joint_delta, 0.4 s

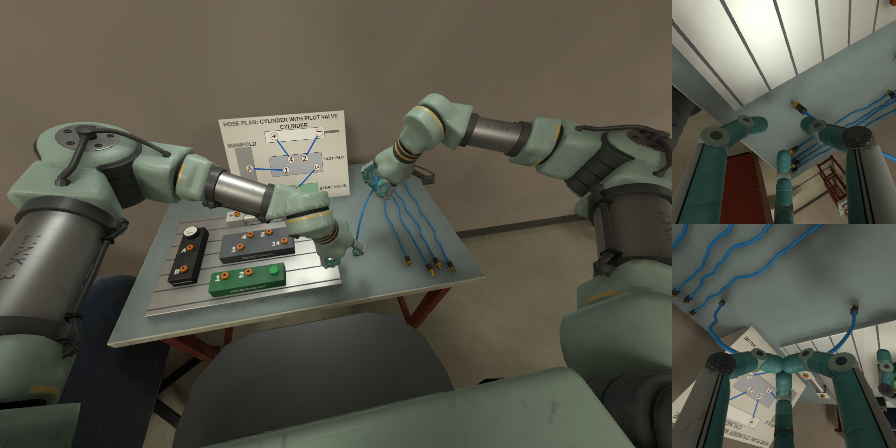R joints 94 49 -91 106 -122 82 95, 570 -209 185, 36 21 -91, -51 86 -1, 3, tips 0 -9 133, 7 3 133, -10 6 134. L joints 98 9 -110 115 -132 66 103, 431 -95 104, 25 -34 -91, 97 14 21, 44, tips 0 30 147, 26 -15 147, -26 -15 147. Torso joints 333. Base. Head -10 48. Camera 104 -15 586, 66 -12 -75, -17 -98 0

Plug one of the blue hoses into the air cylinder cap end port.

R499501500501499499502497t500503497i495498496m506496495 L504502496505504493500501t500500500i500500500m500499500 T499 B500500500
